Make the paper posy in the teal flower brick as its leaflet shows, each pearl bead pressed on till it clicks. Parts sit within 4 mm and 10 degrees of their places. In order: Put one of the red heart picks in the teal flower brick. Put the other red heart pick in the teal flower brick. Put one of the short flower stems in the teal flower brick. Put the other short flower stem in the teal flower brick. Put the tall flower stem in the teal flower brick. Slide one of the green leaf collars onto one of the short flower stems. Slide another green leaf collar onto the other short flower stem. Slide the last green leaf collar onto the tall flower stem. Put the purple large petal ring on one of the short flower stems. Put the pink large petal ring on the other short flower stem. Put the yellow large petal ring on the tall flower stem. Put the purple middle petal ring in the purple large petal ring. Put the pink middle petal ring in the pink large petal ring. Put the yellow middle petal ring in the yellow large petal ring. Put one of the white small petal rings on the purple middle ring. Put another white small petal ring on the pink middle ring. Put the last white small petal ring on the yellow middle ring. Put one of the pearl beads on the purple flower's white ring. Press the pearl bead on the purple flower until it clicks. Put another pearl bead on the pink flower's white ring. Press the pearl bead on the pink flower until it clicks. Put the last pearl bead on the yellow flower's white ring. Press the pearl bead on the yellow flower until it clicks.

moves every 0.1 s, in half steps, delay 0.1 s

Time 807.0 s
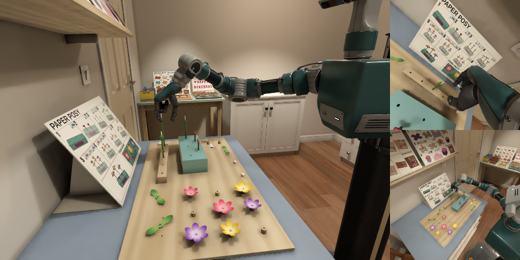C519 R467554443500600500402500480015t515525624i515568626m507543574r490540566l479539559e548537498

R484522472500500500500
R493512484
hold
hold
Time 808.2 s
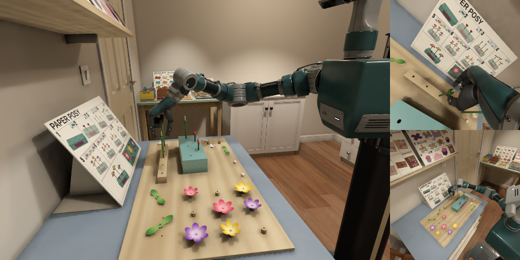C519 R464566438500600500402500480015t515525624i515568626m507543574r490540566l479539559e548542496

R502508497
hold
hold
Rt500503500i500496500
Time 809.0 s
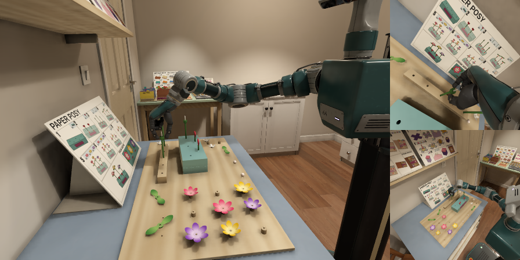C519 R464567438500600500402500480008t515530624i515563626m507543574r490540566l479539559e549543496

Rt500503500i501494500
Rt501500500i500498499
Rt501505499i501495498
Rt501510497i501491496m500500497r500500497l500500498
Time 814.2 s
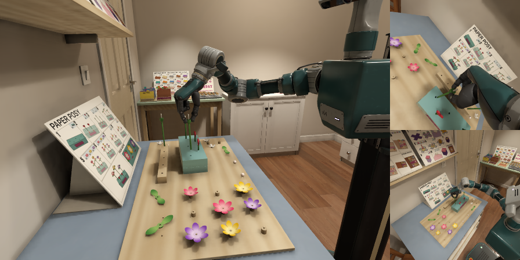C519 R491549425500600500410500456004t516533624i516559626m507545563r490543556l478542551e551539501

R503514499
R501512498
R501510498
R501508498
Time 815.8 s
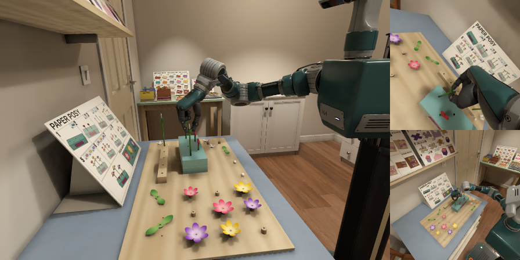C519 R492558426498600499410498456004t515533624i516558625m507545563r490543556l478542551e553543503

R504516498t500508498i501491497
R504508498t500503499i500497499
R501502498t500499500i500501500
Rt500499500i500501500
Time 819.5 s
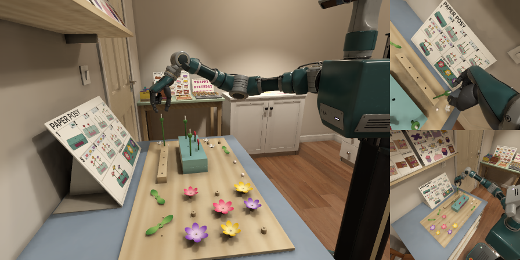C519 R461548468500600500410499456015t515525624i515568626m507543574r490540566l479539559e553533506

R499514497501500498500
R497528498e500502500
R498532499e502508501
R502524501
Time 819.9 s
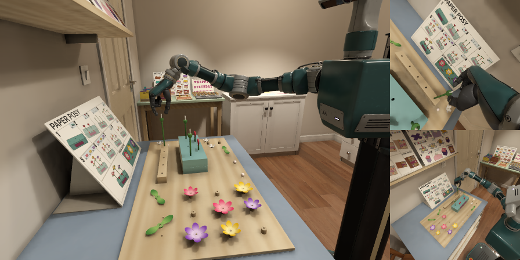C519 R460552468501600500410501456015t515525624i515568626m507543574r490540566l479539559e553534506

R504522498
R502516497
R502512497
R502508497
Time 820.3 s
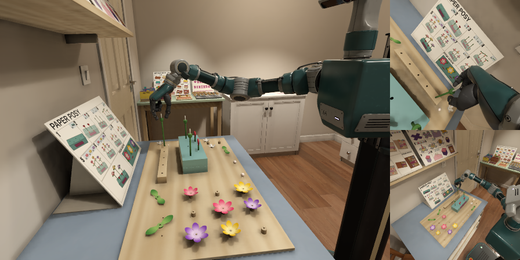C519 R460557468500600500410500456015t515525624i515568626m507543574r490540566l479539559e554536506

hold
hold
Rt500503500i500495499
Rt500505500i500493500
hold
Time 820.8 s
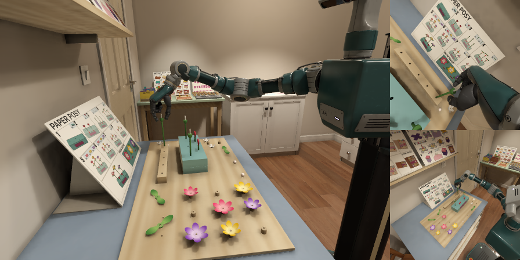C519 R461558468500600500410500456014t515526624i515567626m507543574r490540566l479539559e554537506

Rt500504500i501495500
Rt500504500i501493500
Rt500504500i501494500
Rt500501500i500497499
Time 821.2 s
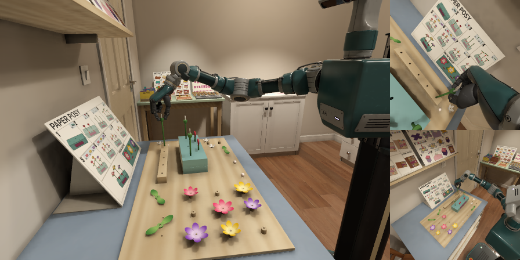C519 R461557468500600500410500456005t515531625i516559626m507543574r490540566l479539559e554537506

Rt501506498i501494497m500500498r500500499l500500499
Rt501511497i501490496m500500497r500500497l500500497
Rt502512496i502490496m500500497
Rt501512496i502489496m500500497r500500497l501501497
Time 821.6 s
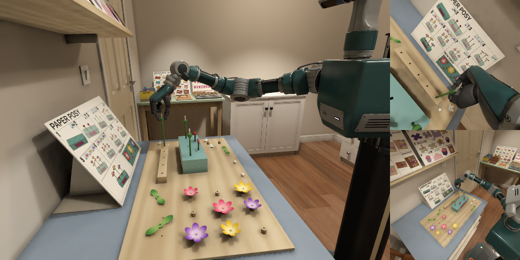C519 R461558468500600500410500456004t515532624i516558625m507544573r490540564l479539558e554537506

Rm500500497r500500497
Rt501511497m500500497l501501498
Rm500500497r500500497l500500498
hold
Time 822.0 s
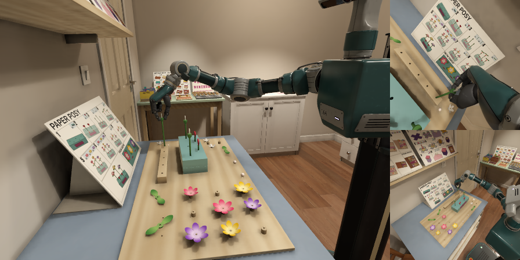C519 R461557468500600500410500456003t515532624i516558625m507544569r490540561l479540555e554537506

R501496498m500500497r500501497l500500498
R501482498
R502468497m500500497l500501498
R504456498
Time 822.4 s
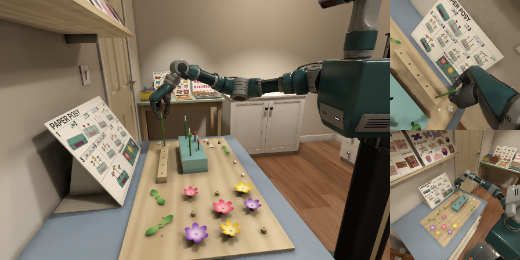C519 R460554468500600500410500456004t515532624i516558625m507544565r490541557l478541552e553535506

R504452498m500501498r500501499
R512446491
R526446480
R547448465r499501499
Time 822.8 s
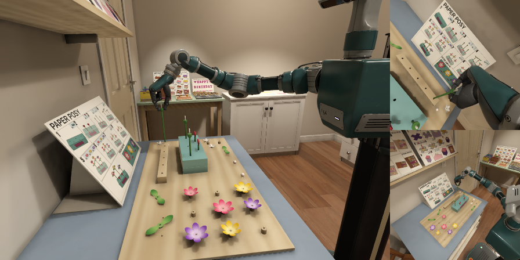C519 R463544466500600500410500456004t515532624i516558625m507545563r490542557l478541551e553531506

R567456451
R578468444
R579480443e515502518
R571490447e512502514
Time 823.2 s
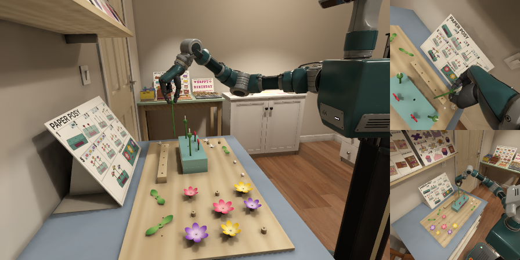C519 R478537456500600500410500456004t515532624i516558625m507545563r490542556l478541551e556531510

R563494454e508500510
R547498465
R534498474
R518498485
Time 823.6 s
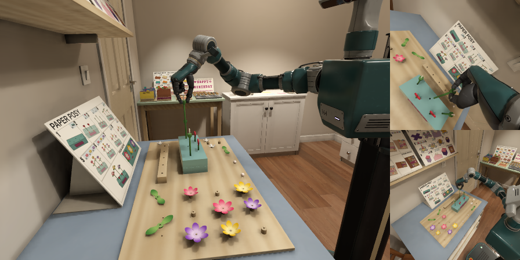C519 R488536448500600500410500456004t515532624i516558625m507545563r490542556l478541551e557531511

hold
hold
R502508497502500501500
R501516494
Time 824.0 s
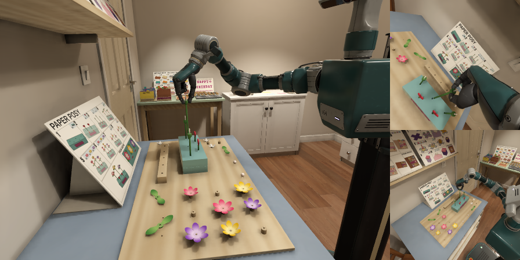C519 R489536448500600500410500456004t515532624i516558625m507545563r490542556l478541551e557531511

R500518496501500503500t502512497r500501500
R502516497
R501516498
R501514498
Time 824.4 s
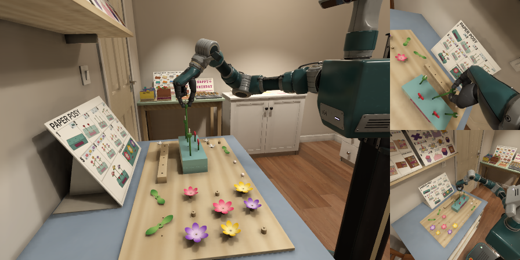C519 R488540447499600501410499456004t515532624i516558625m507545563r490543556l478541551e558533512

R501512498
R504510498
R504510498
R502510497
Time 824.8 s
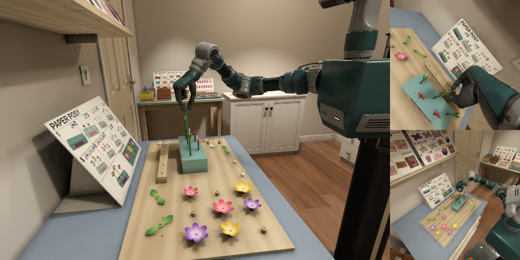C519 R488543448499600501410499456004t515532624i516558625m507545563r490543556l478541551e559535512

R502510497
R502508497
hold
R501504498
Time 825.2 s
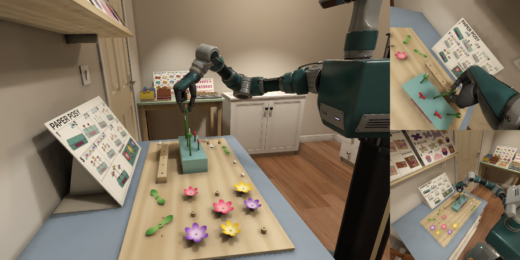C519 R488544447498600500410499456004t515532624i516558625m507545563r490543556l478541551e559535513

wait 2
R503494499
R503484499
R502472497
R502466497
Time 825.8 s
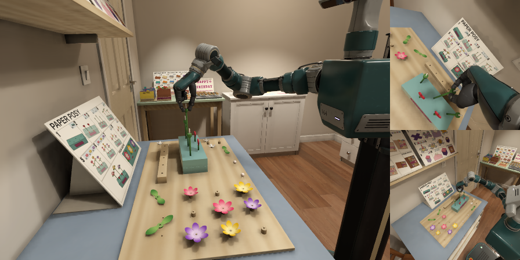C519 R488542448499600501410499456004t515532624i516558625m507545563r490543556l478541551e558534512

R502470497
R501478498
R501488498
hold
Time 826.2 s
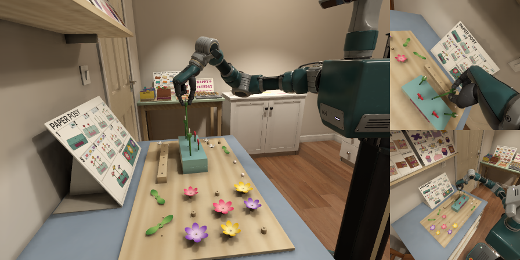C519 R488537448499600501410499456004t515532624i516558625m507545563r490543556l478541551e557532511

hold
R504508498
R504516498502500501500
R501520498
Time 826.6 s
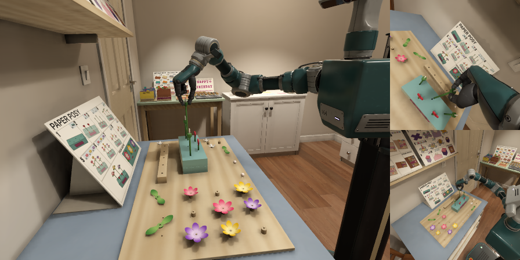C519 R488538448499600501410499456004t515532624i516558625m507545563r490543556l478541551e557532511

R501518498
R501516498
R504512498
R504510498
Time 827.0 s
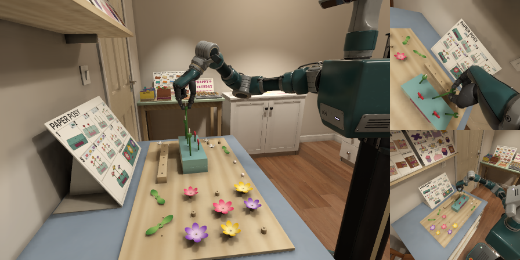C519 R488542448498600501410499456004t515532624i516558625m507545563r490543556l478541551e558534512

R502510497
R501510498
R501510498
hold
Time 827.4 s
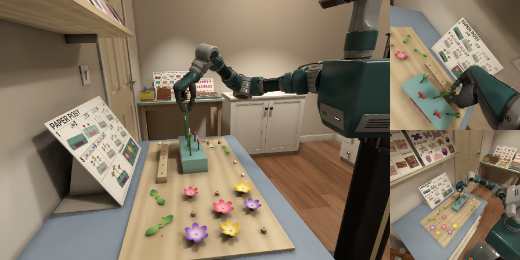C519 R488544448499600501410499456004t515532624i516558625m507545563r490543556l478541551e559536512

hold
hold
R502508497
R501516498
R503524499
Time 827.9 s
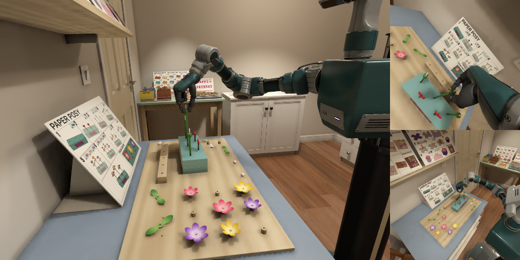C519 R488546448498600501410499456004t515532624i516558625m507545563r490543556l478541551e559537513

R503524499
R502520497
R502514497t502509498i501492498
R502508497t500503499i500497499
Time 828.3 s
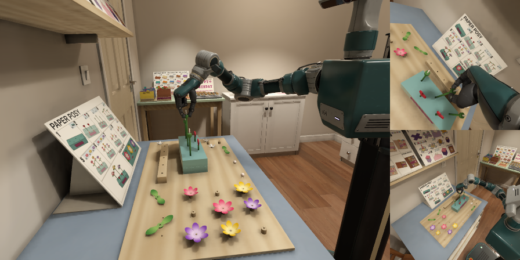C519 R488550448499600501410499456004t515532624i516558625m507545563r490543556l478541551e560539513

Rt500499500i500500499
Rt500498500i500501500
Rt500498500i500502500
Rt500498500i500502500
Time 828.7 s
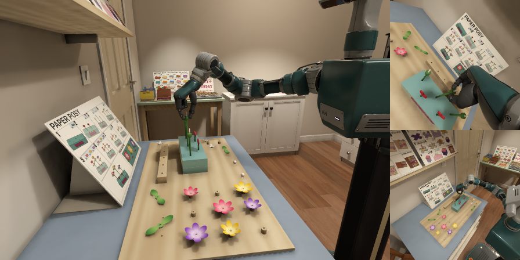C519 R488551448499600501410499456007t515530624i516560625m507545563r490543556l478541551e561539513

Rt500496500i500506500m500500502r500499501l500499501
Rt500497500i499506500m500500504r500500503l500499504
Rm500499504r500499504l500499503
Rm500497505l501499506
